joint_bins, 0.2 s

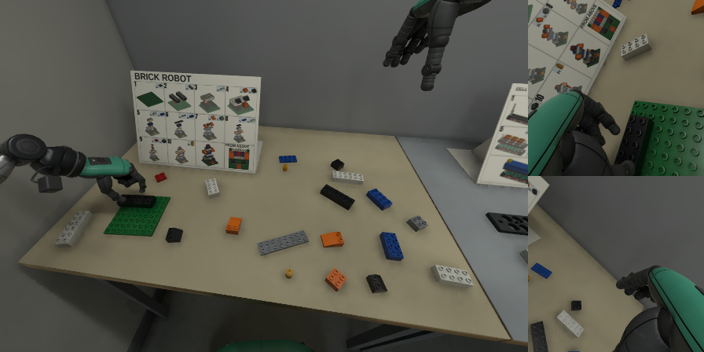R joints 76 46 -24 107 58 -115 32, 492 -267 366, 0 0 -100, 100 0 0, 96, tips 15 -12 123, 21 106 124, 4 106 125, -13 107 122, -28 104 102. L joints 26 62 -16 93 88 -69 -43, 496 348 53, 0 -1 -100, -64 77 -1, 21, tips 16 -22 124, 15 -72 125, 7 -44 74, -10 -40 66, -21 -39 59. Torso joints 275. Base. Head -2 40. Camera 125 -3 482, 71 -3 -71, -4 -100 0

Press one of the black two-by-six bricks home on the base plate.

128 128 128 128 128 128 128 255 128 128 128 128 128 128 128 128 128 128 128 128 128 128 128 128 128 128 127 128 128 127 57 128 128 128 128 128 128 128 128 128 128 128 128 128 128 128 128 128 128 128 128 128
